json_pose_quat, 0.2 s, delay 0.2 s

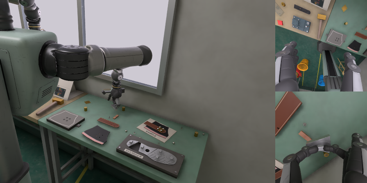R 586 -240 63, 9 5 -100, 81 58 10, 11, tips 0 -16 129, 23 88 141, 0 13 130, -23 87 141. L 447 192 395, 0 0 -100, 0 -100 0, 126, tips 0 76 145, 23 -74 147, 0 -74 147, -23 -74 147. Base. Camera -495 -558 701, 90 14 -42, 19 -98 8
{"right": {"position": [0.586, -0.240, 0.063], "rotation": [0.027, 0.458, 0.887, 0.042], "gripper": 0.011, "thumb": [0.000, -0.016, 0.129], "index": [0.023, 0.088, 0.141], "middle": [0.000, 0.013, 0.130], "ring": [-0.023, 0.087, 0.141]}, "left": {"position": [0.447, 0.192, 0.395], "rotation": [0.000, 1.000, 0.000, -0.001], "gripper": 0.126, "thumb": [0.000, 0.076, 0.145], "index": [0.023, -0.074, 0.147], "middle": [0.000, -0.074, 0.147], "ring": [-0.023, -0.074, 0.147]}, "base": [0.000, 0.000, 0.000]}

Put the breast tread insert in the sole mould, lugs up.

{"right": {"position": [0.544, -0.269, 0.076], "rotation": [0.017, 0.323, 0.945, 0.045], "gripper": 0.000, "thumb": [0.000, -0.001, 0.119], "index": [0.023, 0.086, 0.142], "middle": [0.000, -0.010, 0.114], "ring": [-0.023, 0.089, 0.140]}, "left": {"position": [0.446, 0.191, 0.395]}, "base": [0.000, 0.000, 0.001]}
